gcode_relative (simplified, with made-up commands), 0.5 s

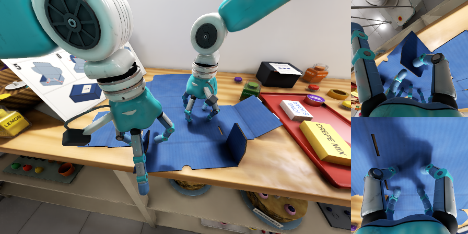R 472 -70 15, 0 1 -100, 66 75 1, 58, tips 0 -38 123, 38 0 123, 0 34 123, -38 0 123. L 328 53 51, 0 -15 -99, -7 99 -15, 20, tips 0 18 111, 96 0 109, 0 -16 111, -94 0 110. Base. Head 0 41. Camera 158 0 273, 75 0 -66, 0 -100 0

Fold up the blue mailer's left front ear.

T1 G91 G1 X0.0 Y0.0 Z0.0 A0.0 B0.0 C0.0 S61.4
T1 M100 (middle) 0.0 5.8 0.4
T2 G91 G1 X-9.5 Y22.7 Z1.0 A4.7 B0.8 C-0.1 S3.7
T2 M100 (thumb) 0.0 -6.4 0.1
T2 M100 (middle) 0.0 6.7 0.2
